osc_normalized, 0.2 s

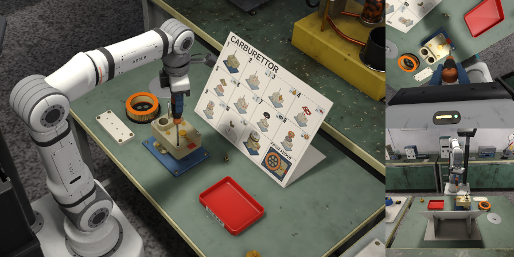R 386 37 278, -1 0 -100, -42 -91 0, 31. Base. Camera -184 -829 1292, 40 55 -73, 81 -58 0

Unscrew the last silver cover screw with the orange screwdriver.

[0.001, 0.011, 0.000, 0.008, 0.007, 0.691, 1.00, 0.000, 0.000, 0.000]
